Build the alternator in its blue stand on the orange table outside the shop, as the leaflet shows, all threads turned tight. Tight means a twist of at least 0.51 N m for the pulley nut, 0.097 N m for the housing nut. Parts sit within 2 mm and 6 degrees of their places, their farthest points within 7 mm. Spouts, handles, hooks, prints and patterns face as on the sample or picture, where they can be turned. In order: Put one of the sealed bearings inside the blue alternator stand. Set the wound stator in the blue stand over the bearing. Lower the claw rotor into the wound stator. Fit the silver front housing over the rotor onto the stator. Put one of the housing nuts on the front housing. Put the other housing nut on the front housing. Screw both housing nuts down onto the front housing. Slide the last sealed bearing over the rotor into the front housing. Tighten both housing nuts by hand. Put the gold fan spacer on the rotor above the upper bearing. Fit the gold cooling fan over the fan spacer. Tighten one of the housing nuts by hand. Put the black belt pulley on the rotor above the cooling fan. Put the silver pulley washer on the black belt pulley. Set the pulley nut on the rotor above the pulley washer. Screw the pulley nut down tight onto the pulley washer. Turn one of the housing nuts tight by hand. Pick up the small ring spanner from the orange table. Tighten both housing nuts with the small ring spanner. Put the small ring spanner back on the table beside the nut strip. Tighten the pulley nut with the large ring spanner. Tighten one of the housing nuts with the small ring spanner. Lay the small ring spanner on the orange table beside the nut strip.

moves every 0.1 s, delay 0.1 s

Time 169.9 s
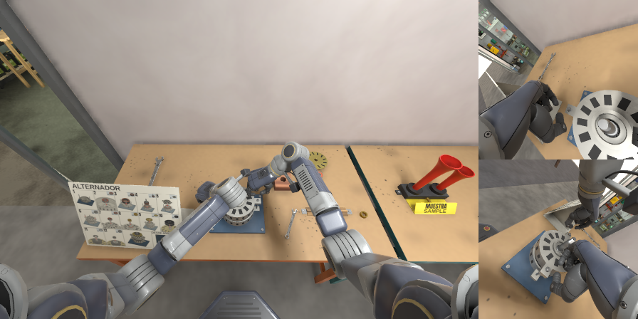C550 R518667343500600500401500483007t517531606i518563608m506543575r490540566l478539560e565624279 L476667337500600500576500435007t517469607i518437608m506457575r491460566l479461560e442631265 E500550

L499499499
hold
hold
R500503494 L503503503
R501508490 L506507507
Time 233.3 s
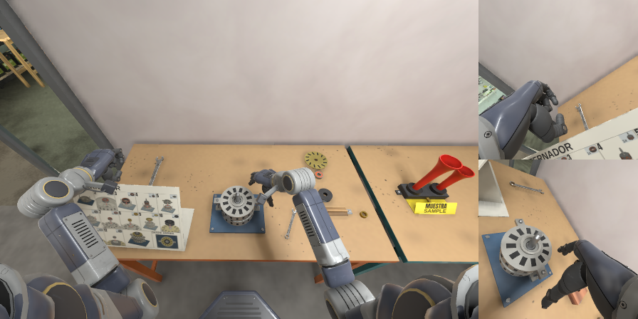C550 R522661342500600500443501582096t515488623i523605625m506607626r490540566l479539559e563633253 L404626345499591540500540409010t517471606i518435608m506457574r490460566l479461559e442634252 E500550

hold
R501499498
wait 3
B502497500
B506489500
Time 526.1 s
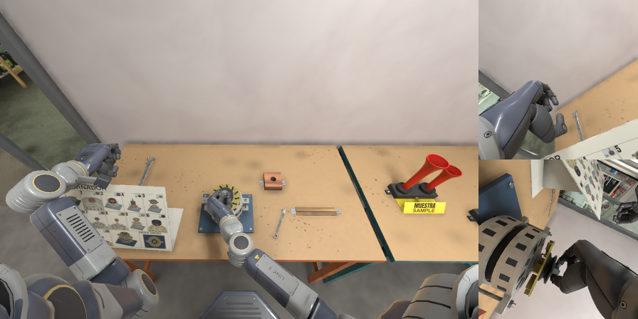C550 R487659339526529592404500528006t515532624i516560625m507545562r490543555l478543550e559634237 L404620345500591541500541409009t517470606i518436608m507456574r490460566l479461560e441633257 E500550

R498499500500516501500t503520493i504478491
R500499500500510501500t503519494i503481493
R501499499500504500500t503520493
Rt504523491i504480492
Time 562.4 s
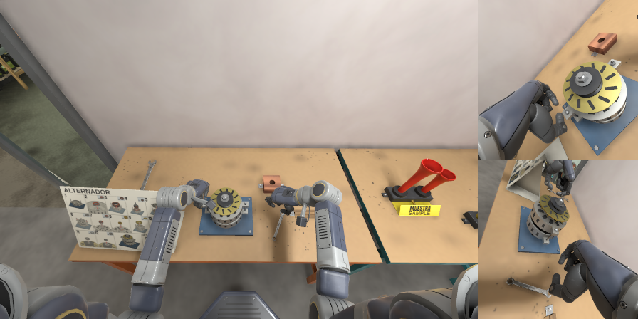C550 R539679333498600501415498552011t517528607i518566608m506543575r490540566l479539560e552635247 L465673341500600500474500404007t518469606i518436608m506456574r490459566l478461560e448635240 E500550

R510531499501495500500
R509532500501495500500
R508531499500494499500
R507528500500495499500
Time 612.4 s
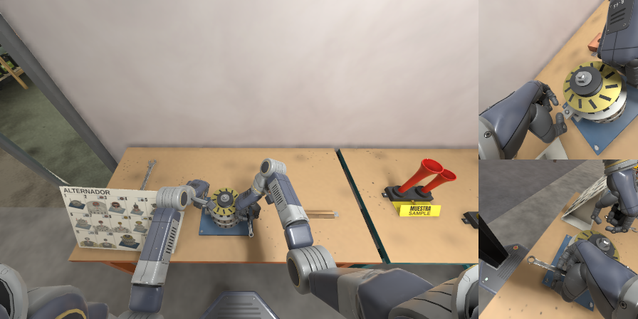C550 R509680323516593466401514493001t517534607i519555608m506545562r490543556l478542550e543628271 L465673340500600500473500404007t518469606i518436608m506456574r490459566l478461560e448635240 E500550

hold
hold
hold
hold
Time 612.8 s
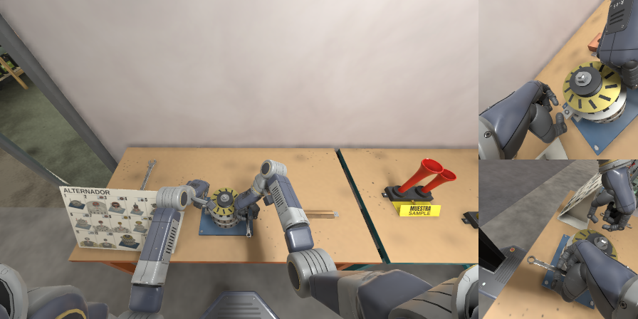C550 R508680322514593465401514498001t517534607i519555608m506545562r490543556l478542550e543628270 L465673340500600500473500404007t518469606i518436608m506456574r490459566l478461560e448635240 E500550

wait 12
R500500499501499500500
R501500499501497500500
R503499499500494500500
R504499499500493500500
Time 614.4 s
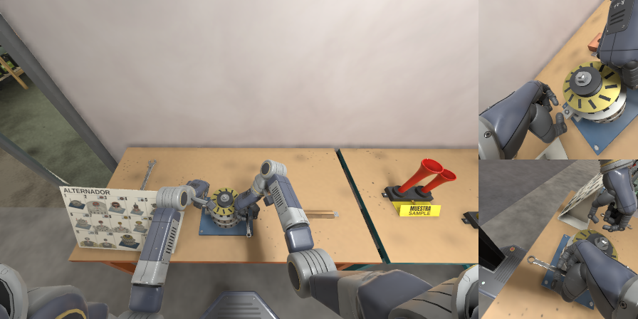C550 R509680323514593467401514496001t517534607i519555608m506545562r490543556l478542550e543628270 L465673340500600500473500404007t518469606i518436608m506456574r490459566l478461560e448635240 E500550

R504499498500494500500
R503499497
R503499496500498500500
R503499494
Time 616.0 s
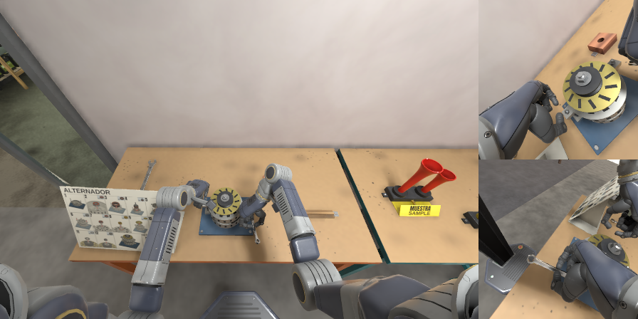C550 R514678315517593468402514487001t517534608i520553607m506545562r490543556l478542550e546631265 L465673341500600500473500404007t518469606i518436608m506456574r490459566l478461560e448635240 E500550

R500497490 L498488503
R499494482 L496479508501499500500
R499493477 L496474512
R499493475 L497474514499501501500
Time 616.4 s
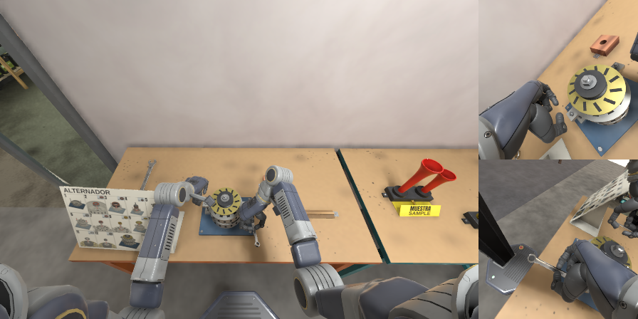C550 R514677311517593468402514487001t517534608i519553607m506545562r490543556l478542550e546632261 L464668343500600500474501403007t518469606i518436608m506456574r490459566l478461560e448635243 E500550

R498494476501501498500 L499482513496505501500
R497495477502502495500 L501492510492510501500
R495496475504503490500 L502496508490513501500
R492496471506503487500 L502497508489514501500
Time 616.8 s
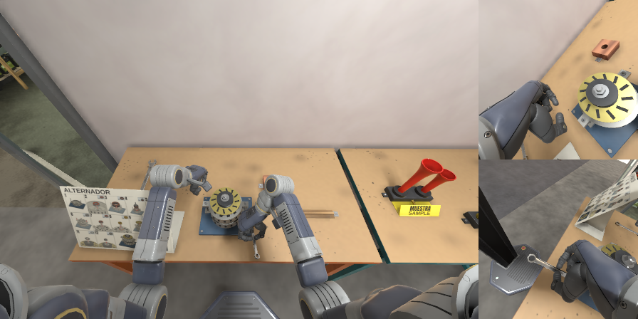C550 R513674302520593469402517489001t517534608i519554607m506545562r490543556l478542550e549634252 L464661348499600494467494406007t518469606i518436608m506456574r490459566l478461560e447634255 E500550

R491496469507504485500 L502499508489515501500
R491497469507504485500 L503500508489515502500
R491498469506504485500t501507496i500498500 L504501508489515502500
R491498471506504486500 L504501508489515501500
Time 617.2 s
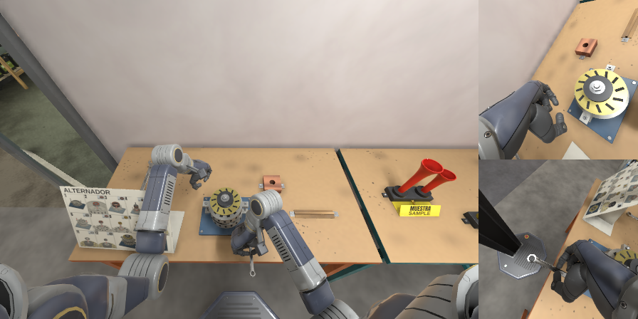C550 R510673289538589477408539497001t517534608i519554607m506545562r490543556l478542550e553635242 L465660352494597479447479418007t518469606i518436608m506456574r490459566l478461560e445629270 E500550

R493498478505503489500 L504501509489514501500
R496498485503502492500 L504501509489514502500
R498499491502501496500 L504502509489515502500
R500500496501501499500 L504502508490514501500
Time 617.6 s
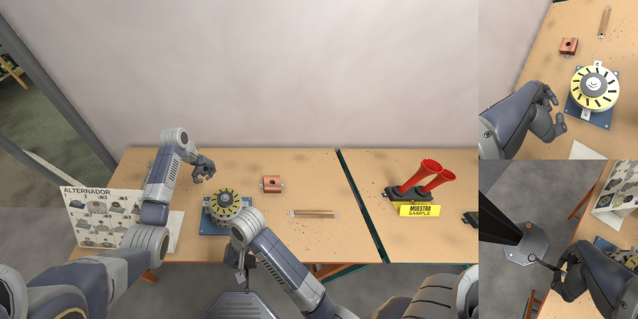C550 R508672280552583481416554505000t517534608i519554608m506545562r490543556l478542550e556635240 L466661355485592464432464436007t518469606i518436608m506456574r490459566l478461560e445621285 E500550

L504501505492511501500
L503500503494508501500
R500499499
L500500499
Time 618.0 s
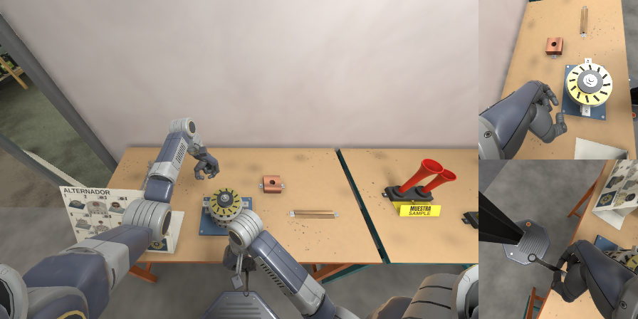C550 R507672279553583481416555506000t517534608i519554608m506545562r490543556l478542550e556635239 L467661358477587456423456454007t518469606i518436608m506456574r490459566l478461560e446612295 E500550

hold
hold
L500499499
Rt501507495
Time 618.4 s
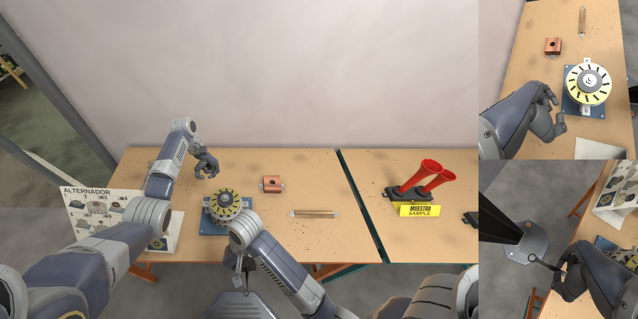C550 R507672279553583481416554506000t517534608i519554608m506545562r490543556l478542550e556635240 L467662358476586456422456455007t518469606i518436608m506456574r490459566l478461560e446611296 E500550

L501499499
R501500500 L501499499
hold
R500500499
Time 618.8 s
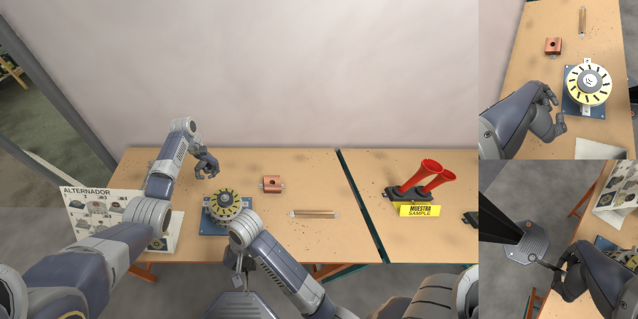C550 R507672279553583481416554506000t517535607i519555608m506545562r490543556l478542550e556635240 L467662358476587456423456455007t518469606i518436608m506456574r490459566l478461560e446611296 E500550

hold
hold
B502503500
B509513500
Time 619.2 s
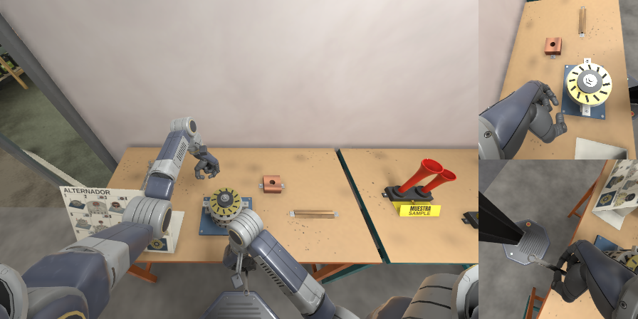C550 R507672279553583481416554506001t517535607i519555608m506545562r490543556l478542550e556635240 L467662358476587456423456455007t518469606i518436608m506456574r490459566l478461560e446611296 E500550

B517526500
L496501502 B525537500
B529543501
B530545501
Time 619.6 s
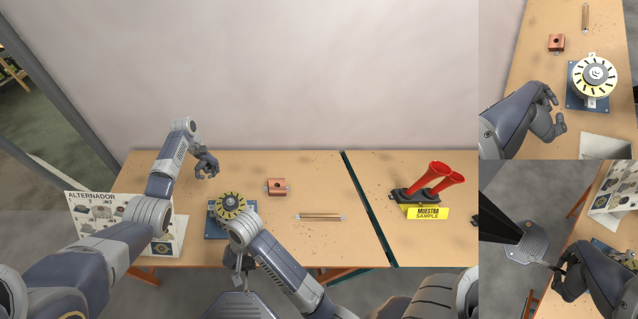C550 R506672280552583481416554506001t517535607i519555609m506545562r490543556l478542550e553635242 L465661359476587456423455455007t518469606i518436608m506456574r490459566l478461560e443611298 E500550

B528542500
B522533500
B514520500
B505507500
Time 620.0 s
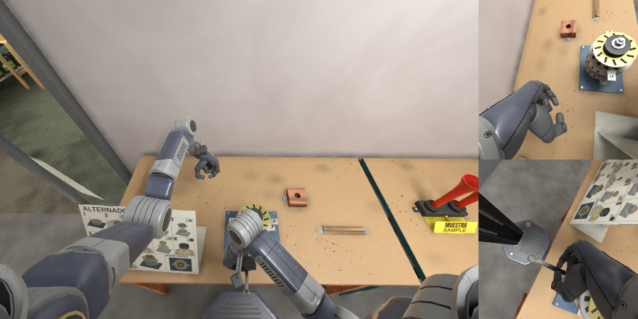C550 R509672278553582481417555506001t517535607i519556609m506545562r490543556l478542550e559635238 L468662357477587455422456455007t518469606i518436608m506456574r490459566l478461560e449611294 E500550

hold
hold
hold
hold
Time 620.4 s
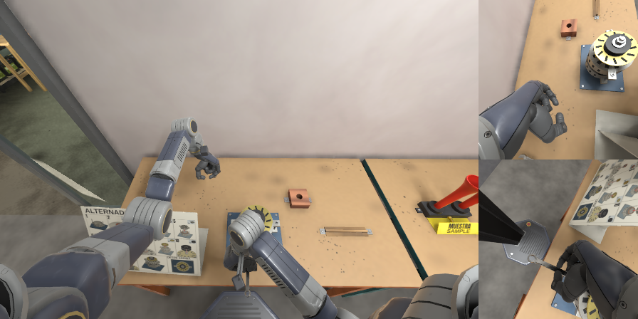C550 R508672279552583481416554506001t517535606i518556609m506545562r490543556l478542550e556635240 L467661358476587456423456455007t518469606i518436608m506456574r490459566l478461560e446612296 E500550

hold
hold
hold
hold
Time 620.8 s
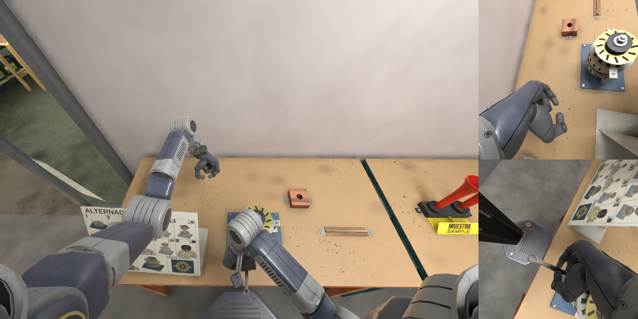C550 R508672279553583481416555506001t517535606i518556609m506545562r490543556l478542550e556635239 L467662358477587456422456455007t518469606i518436608m506456574r490459566l478461560e447611296 E500550

hold
R493504505 L503511496
R484509513t502506497i501495497 L503523495
R480511517 L503530495
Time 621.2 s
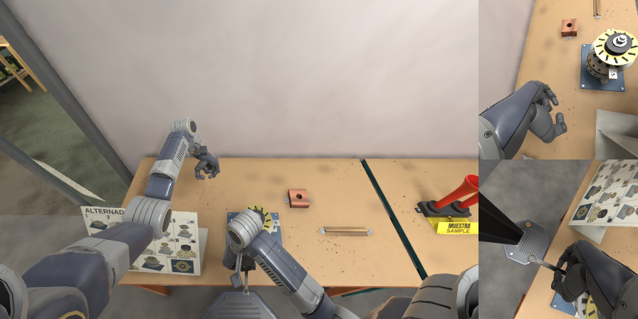C550 R506673280553583481416554506001t517535606i518556609m506545562r490543556l478542550e555635241 L467663358476587456423456455007t518469606i518436608m506456574r490459566l478461560e446612296 E500550

R483510516 L504531495
R488507514 L505532493500501500500
R493504512 L506531492
R497502512 L505527493
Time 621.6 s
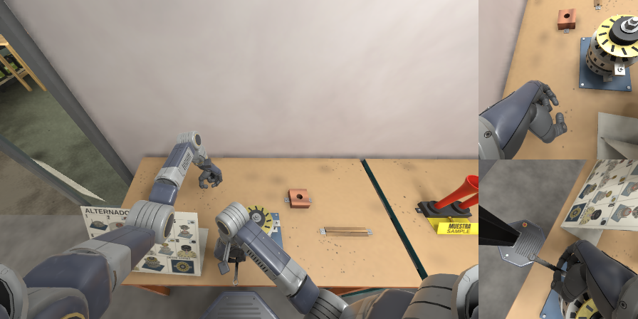C550 R499677287553583481417555505000t517535607i519555608m506545562r490543556l478542550e550634248 L469677355476586455422455456007t518469606i518436608m506456574r490459566l478461560e448614293 E500550

R498502513 L504522494
R498501513 L503512497
R498501512 L501503498
R499500507 L500499499
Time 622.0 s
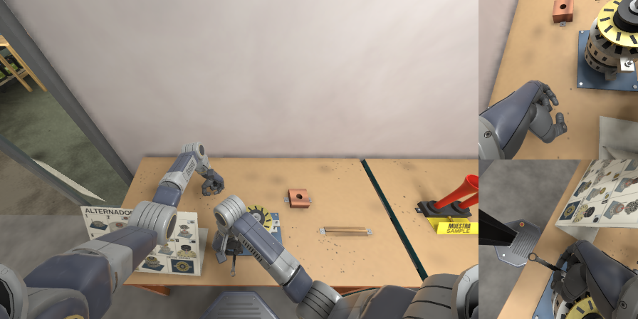C550 R498678293553583481416555506000t518535607i519555607m506545562r490543556l478542550e547634252 L471687354476586455422455456007t518469606i518436608m506456574r490459566l478461560e449614294 E500550

hold
hold
hold
hold
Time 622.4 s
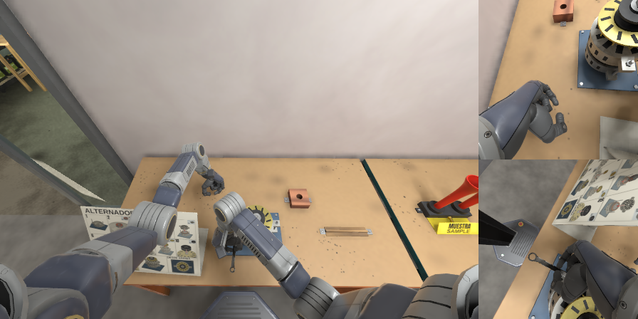C550 R497678295553583481416555506000t518535607i519555607m506545562r490543556l478542550e546633253 L471687354476586456422456455007t518469606i518436608m506456574r490459566l478461560e449614293 E500550

hold
Le492496504
Ri501497499 Le487495505
Le487494505
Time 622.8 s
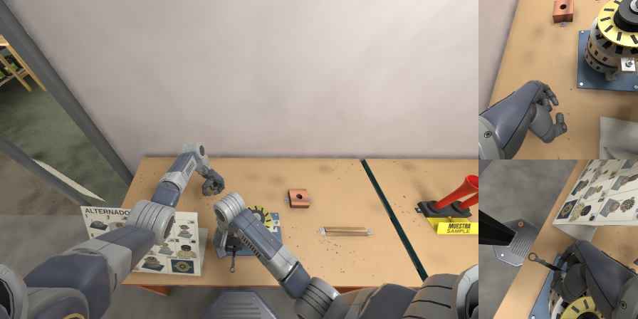C550 R497678295553583481416554506000t518535607i519555607m506545562r490543556l478542550e546634253 L471687354476586456422456456007t518469606i518436608m506456574r490459566l478461560e448614294 E500550

Le488494505
Le488493506
Le489493506
L500499499e490492506
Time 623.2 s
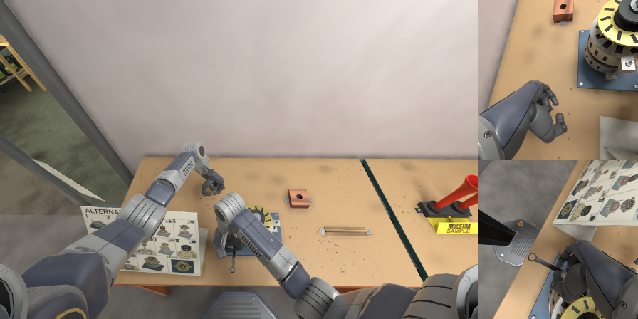C550 R497678295553583481416554506000t518535607i519555607m506545562r490543556l478542550e546633253 L471687354476586456422456456007t518469606i518436608m506456574r490459566l478461560e442612295 E500550

Le491491507
Le491490507
Le492490507
Le493490507
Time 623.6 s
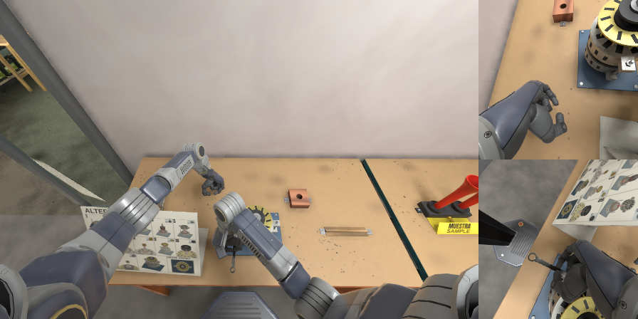C550 R497678295553583481416554506000t518535607i519555607m506545562r490543556l478542550e546633253 L471687354476586456422455456007t518469606i518436608m506456574r490459566l478461560e437608298 E500550

Le494489507
Le495488507
Le496488508
Le497488508
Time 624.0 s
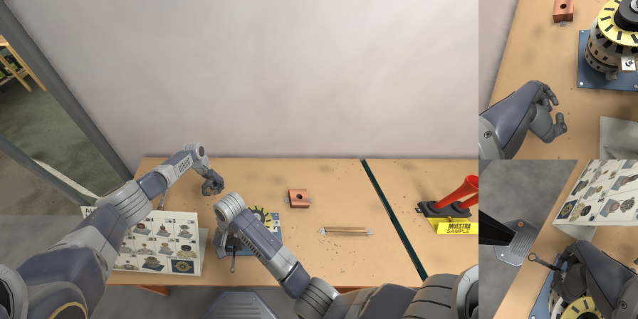C550 R497678295553583481416554506000t518535607i519555607m506545562r490543556l478542550e546634253 L471687354476586456422456456007t518469606i518436608m506456574r490459566l478461560e434604300 E500550

hold
hold
hold
R498500501501504501500
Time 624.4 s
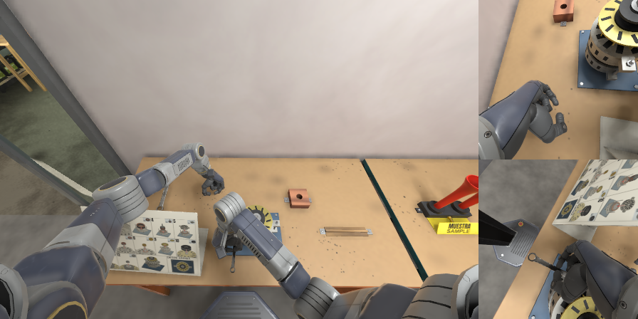C550 R497678295553583481416554506000t518535607i519555607m506545562r490543556l478542550e546633253 L471687354476586456422456455007t518469606i518436608m506456574r490459566l478461560e433601302 E500550

R494500502502508502500
R491500504502512503500
R489500505502514504500
R488500505502516504500
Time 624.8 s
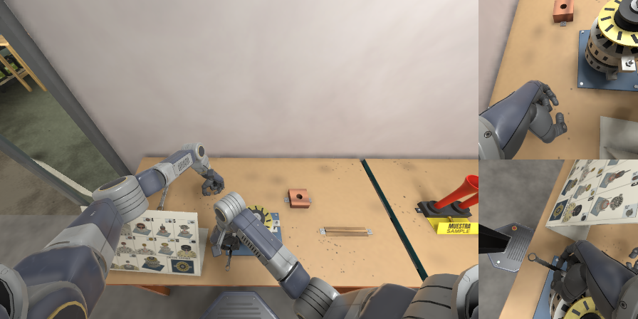C550 R494679297547585476416551518000t518535607i519555607m506545562r490543556l478542550e546633253 L471687354476586456422456455007t518469606i518436608m506456574r490459566l478461560e433601302 E500550

R488500505503516504500
R489500505503516504500
R489500505502516504500
R490500504502514504500
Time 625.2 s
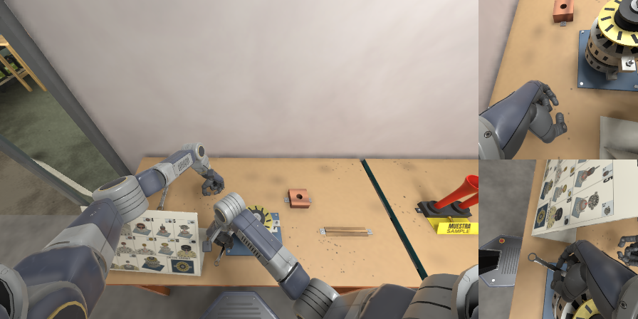C550 R488679299535588469421546540000t518535607i519555607m506545562r490543556l478542550e546634252 L471687354476586456422456456007t518469606i518436608m506456574r490459566l478461560e433601302 E500550

R492500504502512503500
R496501504502509502500
R498501505501505501500
R500501506
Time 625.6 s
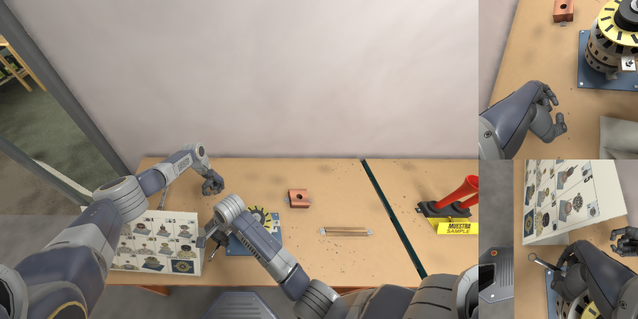C550 R485680301527590466426542553000t518535607i519555607m506545562r490543556l478542550e546634252 L471687354476586456422456456007t518469606i518436608m506456574r490459566l478461560e433601302 E500550

R502500506500501500500
R502500503500501500500
hold
hold
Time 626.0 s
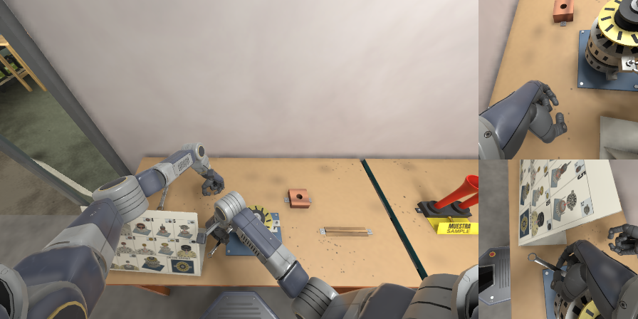C550 R485680303526590466427542555000t518535607i519555607m506545562r490543556l478542550e545633253 L471687354476586456422456456007t518469606i518436608m506456574r490459566l478461560e433601302 E500550

hold
R502499499
R502499500500501500500
R502499500
R502500500
hold
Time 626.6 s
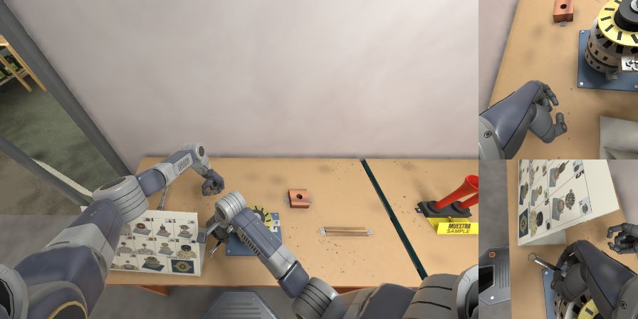C550 R486680304526590465428542555000t518535607i519555607m506545562r490543556l478542550e545633253 L471687354476586456422456456007t518469606i518436608m506456574r490459566l478461560e433601302 E500550

R501501499
hold
R501500499
hold
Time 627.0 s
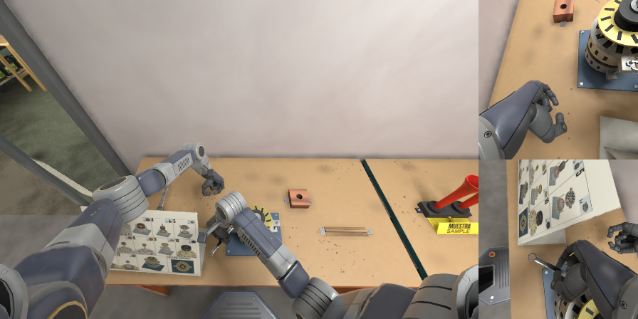C550 R486680304526590465428542555000t518535607i519555607m506545562r490543556l478542550e545633253 L471687354476586456422456456007t518469606i518436608m506456574r490459566l478461560e433601302 E500550

hold
hold
hold
R501499500
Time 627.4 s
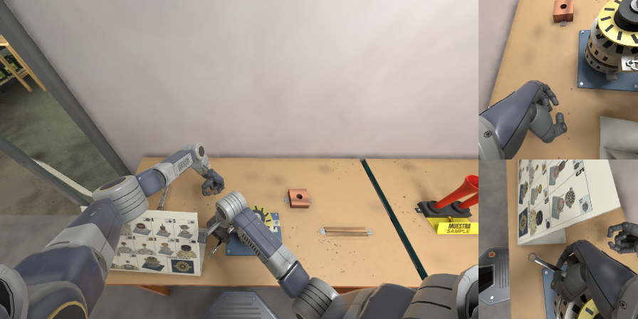C550 R486680304526590465428542555000t518535607i519555607m506545562r490543556l478542550e545633253 L471687354476586456422456456007t518469606i518436608m506456574r490459566l478461560e433601302 E500550

hold
R501500501
R501500501
hold
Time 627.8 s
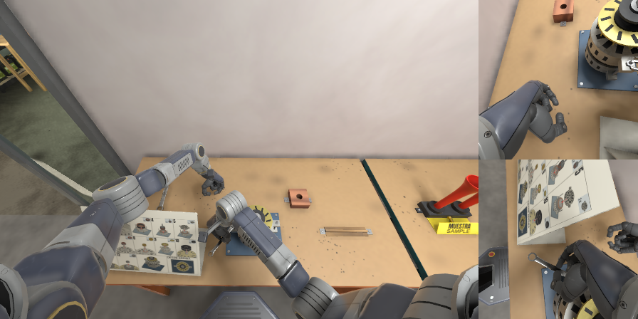C550 R486681304526590465428542555000t518535607i519555607m506545562r490543556l478542550e545633253 L471687354476586456422456456007t518469606i518436608m506456574r490459566l478461560e433601302 E500550

R501499500
R501499501
R501499502
R502499502
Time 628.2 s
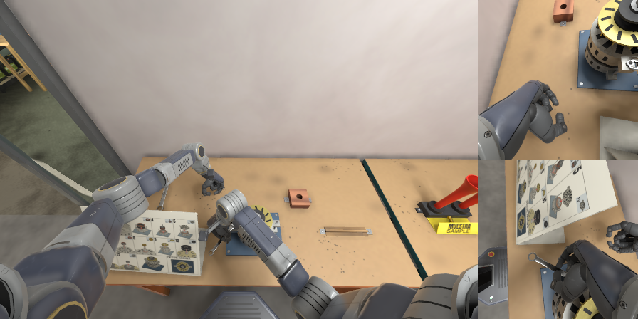C550 R486680305526590465428542555000t518535607i519555607m506545562r490543556l478542550e545633253 L471687354476586456422456456007t518469606i518436608m506456574r490459566l478461560e433601302 E500550

R502499502
R502499502
hold
hold
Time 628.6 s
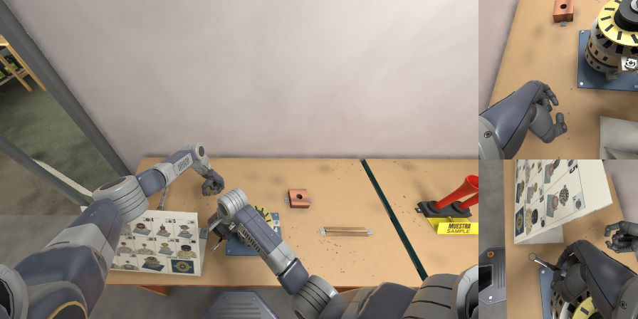C550 R487680306526590465428542555000t518535607i519555607m506545562r490543556l478542550e545633254 L471687354476586456422456456007t518469606i518436608m506456574r490459566l478461560e433601302 E500550

hold
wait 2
R499500500500503500500
R498500502500507500500
R497499503501508500500
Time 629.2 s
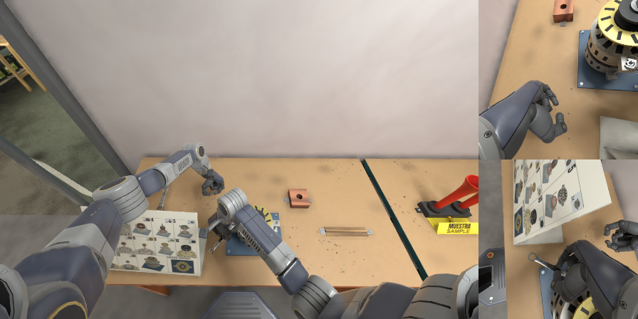C550 R486680307525590464430542557000t518535607i519555607m506545562r490543556l478542550e544633254 L471687354476586456422456456007t518469606i518436608m506456574r490459566l478461560e433601302 E500550

R497499502501507500500
R498499501500505500500
hold
hold
